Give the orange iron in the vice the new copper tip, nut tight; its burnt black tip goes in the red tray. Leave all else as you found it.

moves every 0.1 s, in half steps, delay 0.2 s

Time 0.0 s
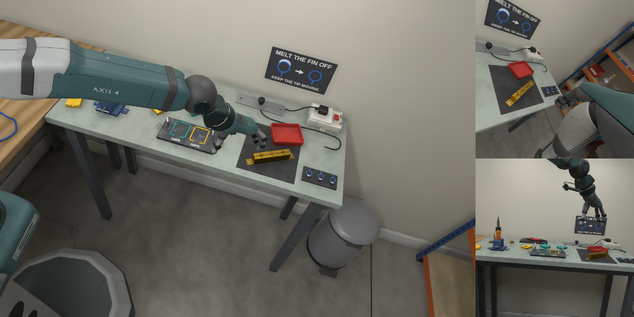C552 R522657383500600500595500530096t515488623i521606624m504606625e414584344

hold
B496500500
B485500500
B470500500
B457500500
B447500501
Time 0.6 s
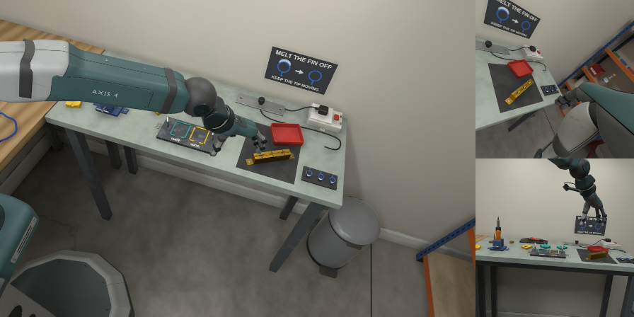C552 R522657378500600500595500530096t515488623i521606624m504606625e413584339

B441500501
B437500501
B440500500
B446500500
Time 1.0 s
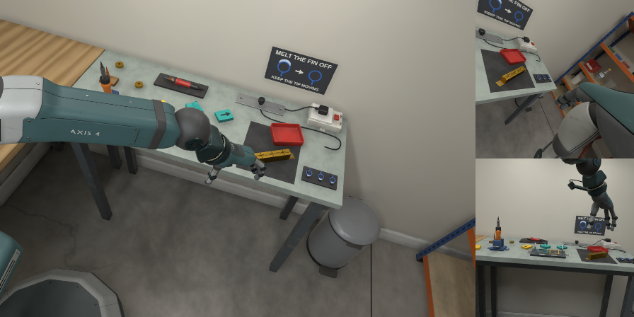C552 R520657354500600500595500530096t515488623i521606624m504606625e412584315

B456500500
B469500501
B484500501
B498500496
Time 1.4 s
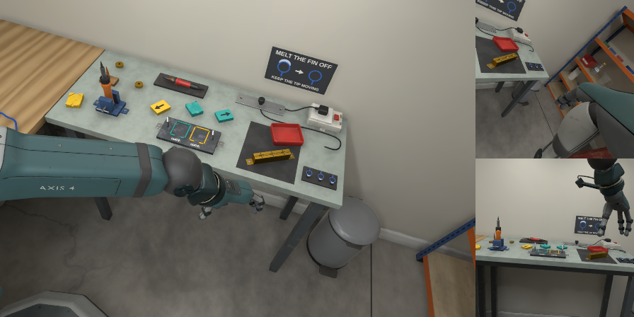C552 R518657335500600501595500530096t515488623i521606624m504606625e410584296

B511500485
B523499471
B534499456
R503500500 B543498445
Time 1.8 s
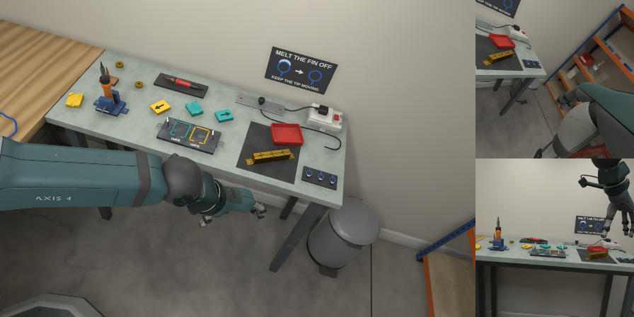C552 R521657332500600501596500527096t515488623i521606624m504606625e412584297

B551497435
R501502498 B556496427
R500502500 B559496425
B560496424
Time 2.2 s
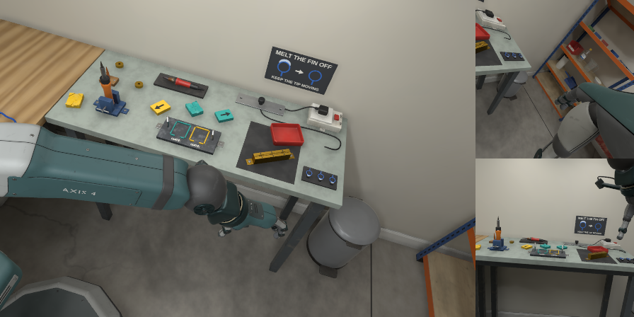C552 R534657323500600500600500509096t515488623i521606624m504606625e420584309

B557496427
B554496430
B547497439
B539498452
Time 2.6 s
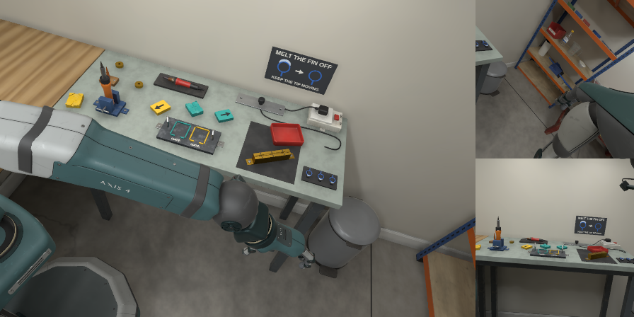C552 R546657310500600500599500487096t515488623i521606624m504606625e432584321

B529498464
R498498499 B519499477
B507499491
R499498502
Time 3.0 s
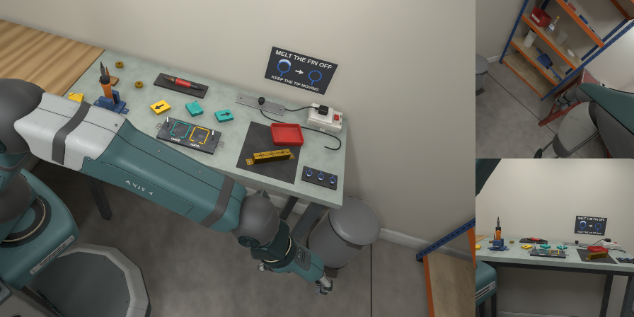C552 R552657303500600500597500475096t515488623i521606624m504606625e439584327

hold
hold
hold
hold
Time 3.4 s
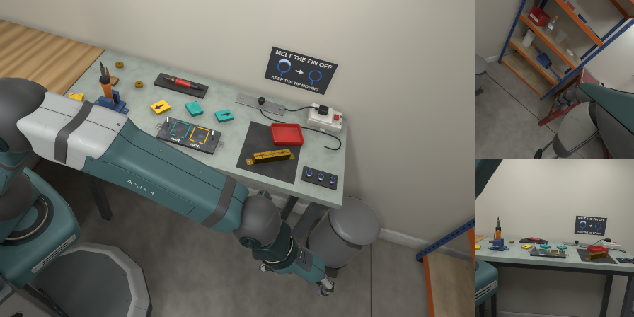C552 R552657303500600500597500475096t515488623i521606624m504606625e439584327

B500500500
hold
Ri501500500m501500500
Ri502500500m502500500
Ri502500500
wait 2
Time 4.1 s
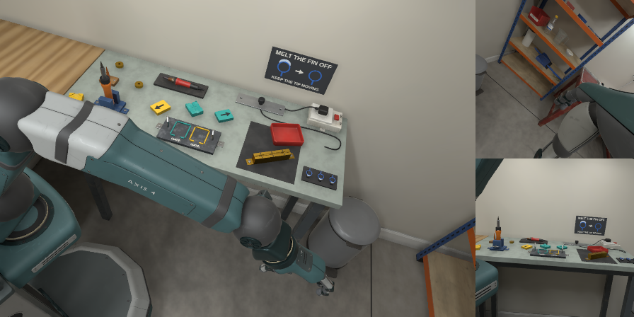C552 R552657303500600500597500475096t515488623i523606624m506606625e439584327

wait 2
R492500531499494492500t500506501i501491501m500493500
R482498567496488482500t500511501i501485501m500488500
R470496603495482474500t500514501i500486501m500488500
R464498624494478468500t500513500i500489500m500488500
R463502632496476465500t500512500i500489500m500488500
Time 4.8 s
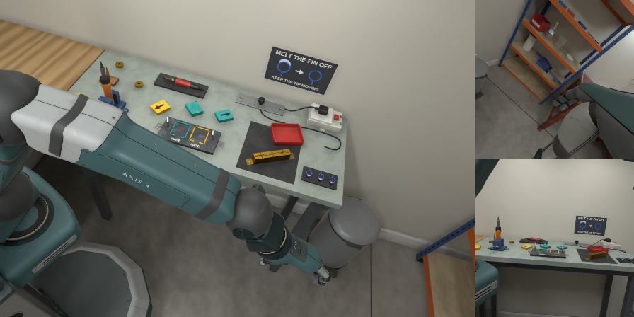C552 R550657312509600499598491481084t515496624i524594626m506598625e432580331

R463500635498474463500t500512500i500490500m501488500
R462500637499474464500t500506500i500501500
R460500635501472468500t501515499i499494499m500494499
R455502636503472470500t500502500i500496500m500496500
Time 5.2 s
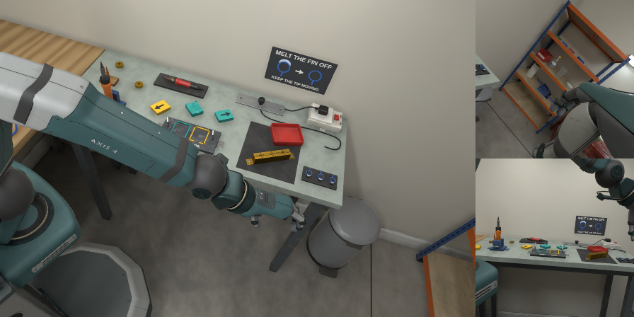C552 R543656338534594499594466499056t515511624i524581626m506583625e419576337

R452502634505472474500t500502500m500497500
R447502630506472479500t501515497i500492499m500491498
R442500629506470482500t503534490i499484497m499483495
R435500626505470486500t499497500i500501500m500501500
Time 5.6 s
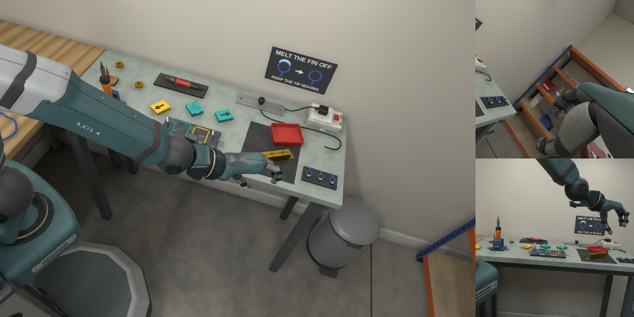C552 R534656365552585509583447516046t516517624i524578626m507578625e413575340

R430498623503470492500m500507502
R424498618502470497500
R419498614502470501500
R414498611500470503500
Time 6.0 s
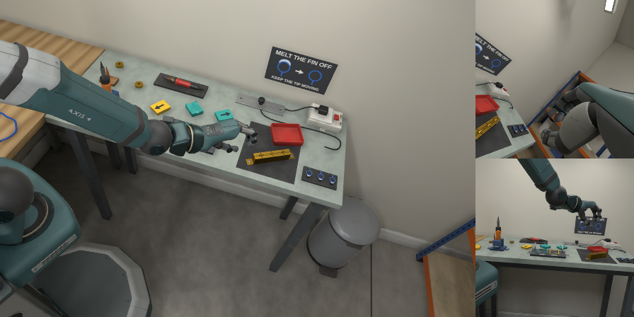C552 R521656390556580522574440531039t515522624i524575625m506575625e408574341

R408498606500468503500
R403496602502468501500
R397496597500468503500
R393498592500468503500
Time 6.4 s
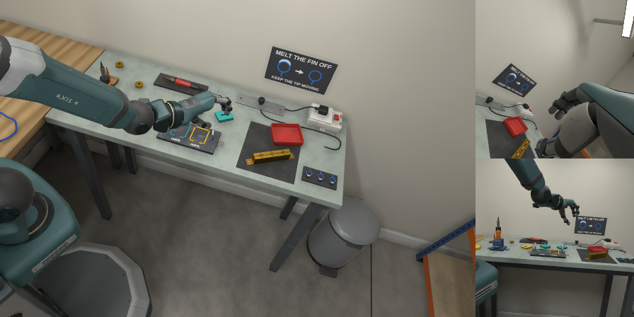C552 R502655411550580533566440546045t515517624i524577625m506577625e403574339

R388498586500468503500
R384498580499468502500
R381496575498466503500
R379496567496468505500
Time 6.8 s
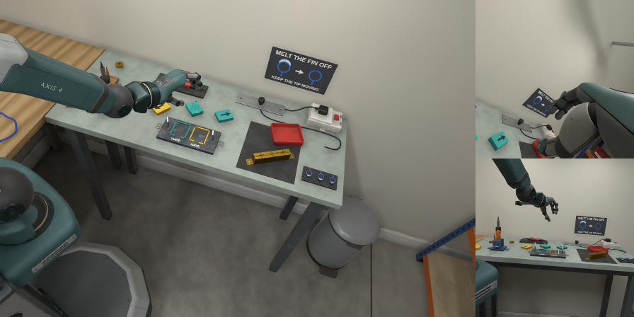C552 R480655429541580543554440559045t515517624i524577625m506577625e399573336

R377496560495468506500
R373498555494468505500
R374496550494468505500
R378496546494468505500
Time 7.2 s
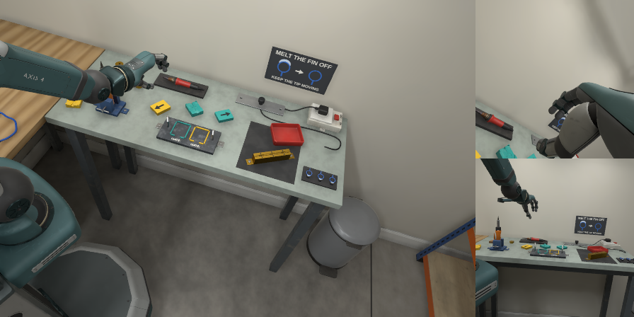C552 R456654442529582549541443572045t515517624i524577625m506577625e397574332

R384496540491470506500
R404498531492476504500
R430498523495482504500
R459498514
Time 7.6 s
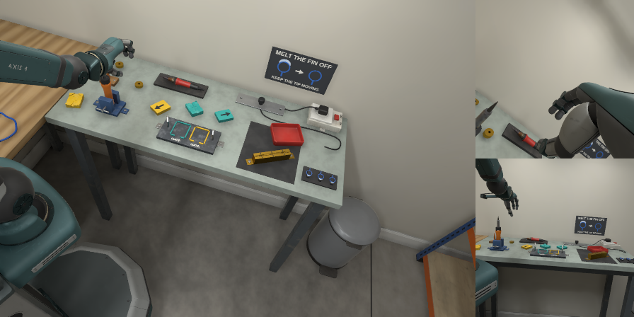C552 R432654450516586549525448582045t515517624i524577625m506577625e398574330

hold
hold
hold
hold
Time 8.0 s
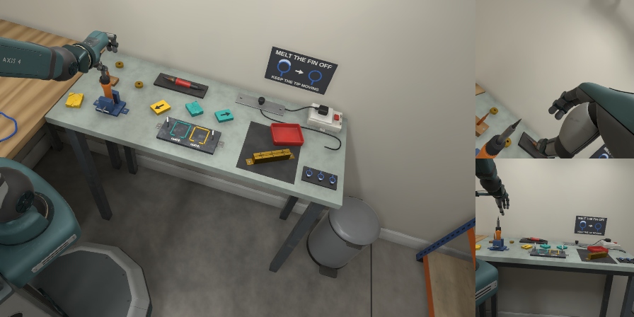C552 R425653452512586549521450584045t515517624i524577625m506577625e398574330

hold
R501512506488508519500
R499528512477518540500
R500540517466528555500
R498548519461536561500
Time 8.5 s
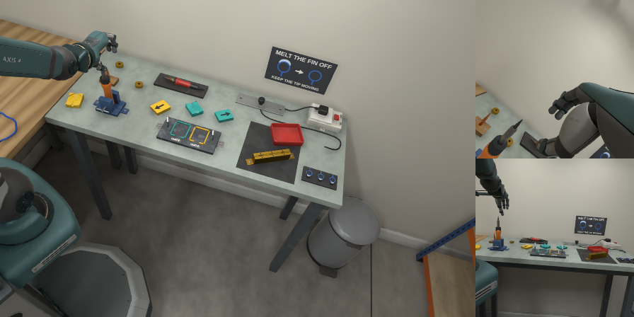C552 R425655452506590544529457585045t515517624i524577625m506577625e399574333

R497554520457542560500
R492560521457542553500
R483562522469530537500
R474562521484514518500
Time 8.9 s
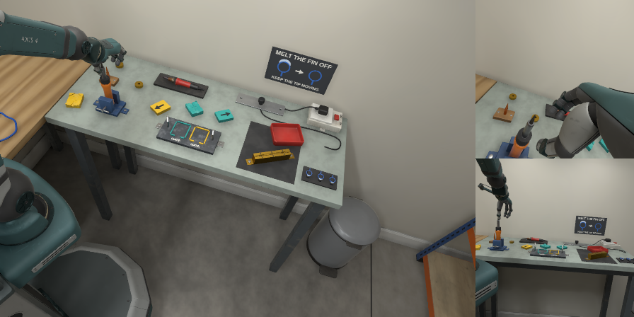C552 R423666455474595519561500579046t515517624i524577625m506577625e403574348

R476552515494502508500
R484538508499498502500
R490520503
hold
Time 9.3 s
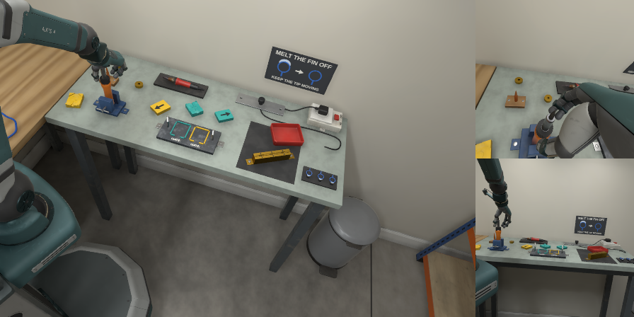C552 R418678459464592511567518572046t515517624i524577625m506577625e404576358

hold
hold
R502500497t500505500i500495500m500496500
R504500495t500511500i500489500m500490500
Rt500512500i500488500m500489500
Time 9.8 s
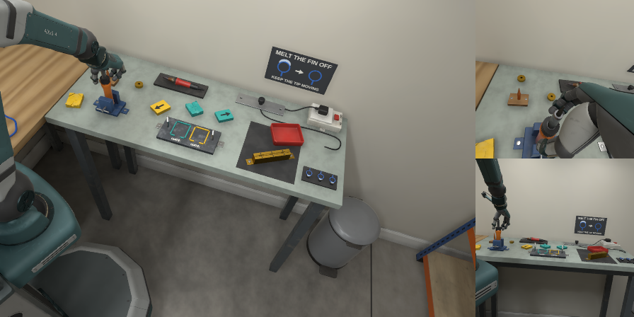C552 R417680459464592511567517573044t515517624i524576625m506576625e404576359

Rt500510500i500488500m500489500
Rt500508500i500499500m500496500
Rt501507498i499494498m500496498
Rt504529488i497484494m499486493
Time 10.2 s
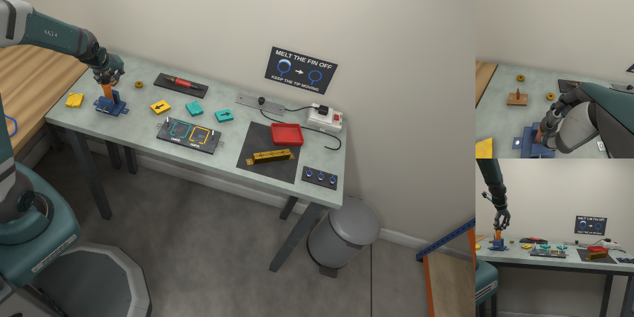C552 R417679459464593511567517573024t514528625i524567626m506567626e404576358

Rt505539481i497477491m499480490
Rt506537482
R500500500498498499500i497479492
R498500503492482491500
R495498506485464484500t507539480i495478491m499479490
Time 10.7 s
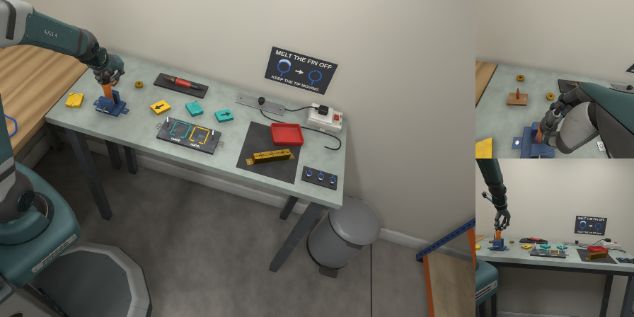C552 R417680459464593511566517573021t514530624i525565625m507566625e404576359

R493498510481448476500t507543475i495474489
R491496508483438472500t507548470i495471487m499481490
R487496508486434469500t505550468m498481490
R487496508491432468500t504548469
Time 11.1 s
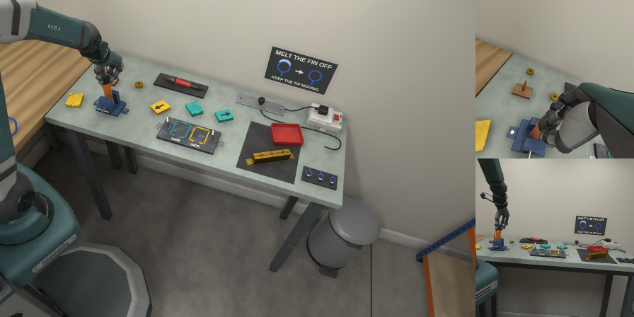C552 R418680459480597491542517589018t519530624i527565625m507561623e405578362

R488496506494432468500t503547471m500483491
R492496504497432468500t502544473m505486492
R490496503500432467500
R487498500504434465500t497542475m503487492
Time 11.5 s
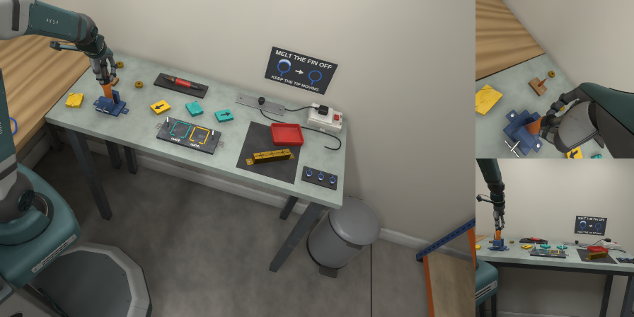C552 R417680459509598483501517599016t522532623i525568625m502558623e404578364

R487500500506440469500t497541476i494470487
R488500499506452472500t498540478i494471488m502486491
R493500500503470482500t501538480i493475490
Rt505537482i490482493m501486492
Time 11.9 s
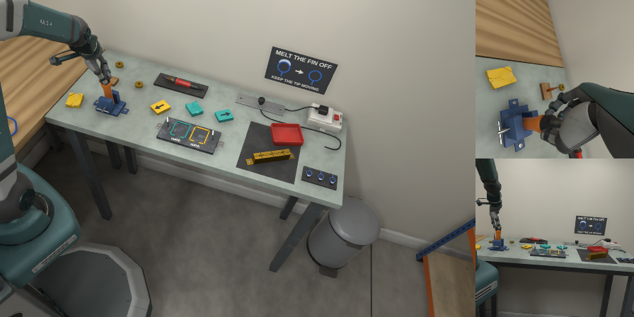C552 R417680459535594497464516592017t512530623i531562624m505562625e403577362

Rt508534485i489485495m500487494
Rt511532486i492486495m500487494
Rt509525491i496489496m500490496
Rt503510498i500496499m500497499
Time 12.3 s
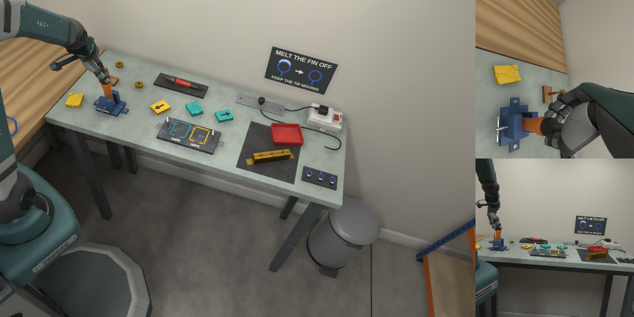C552 R416680459537593499460517590019t507528623i525562624m506563625e402577361

Rt499500500i502500500m500501500
R504496498t499498500i502502500m500504500
Rt500497499i502504500m500505500
Rt505485500i500518500m500517500
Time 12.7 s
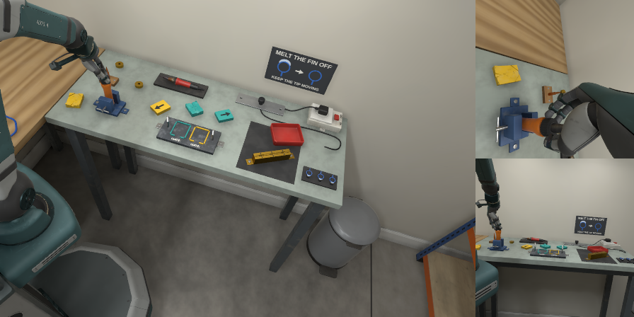C552 R416680459538593499460517590024t506526624i527563625m506566625e402577362

Rt507477500i500527500m500524500
Rt507483501i498519501m500517500
Ri496508500
Rt502499500
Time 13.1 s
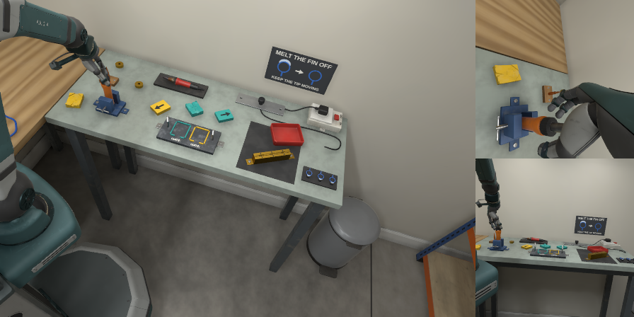C552 R416679459538593499460518590065t512507624i528587625m506587625e403577361

R501498498500504503500i498500500
R504498501500530517500
R508498503496560535500t501500500
R511500506489586547500
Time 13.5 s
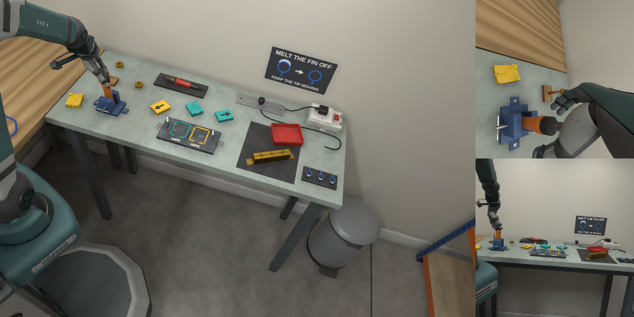C552 R416679459533594496467516593067t514506624i524588625m506588625e403577361

R512500504483600552500
R514502505477608550500
R513500502471610546500
R513500500468610539500
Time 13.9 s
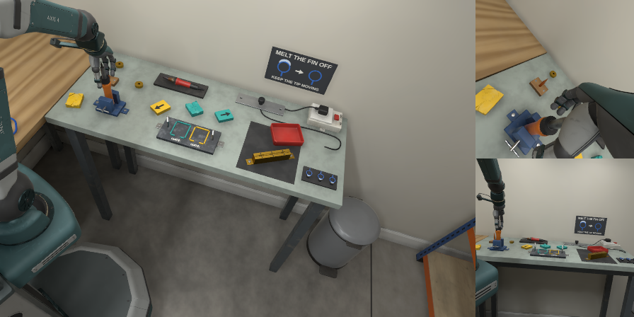C552 R417679459488597477527526593067t515506624i524588625m506588625e405579367

R508498496468612533500
R504494495468614526500
R502490494471616518500
R498488493482618511500
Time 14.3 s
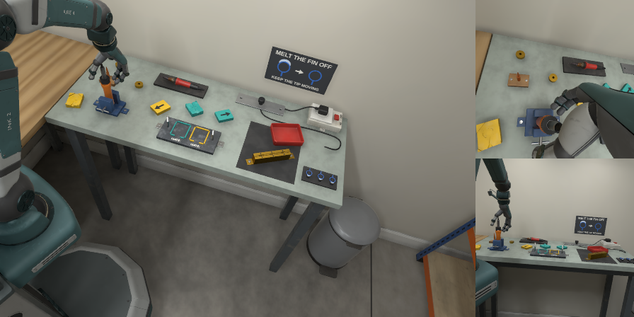C552 R417678459447583483574555539067t515506624i524588625m506588625e408582374

R494486495491622506500
R491486496496622502500
R493488500499622502500
R494492501500622500500
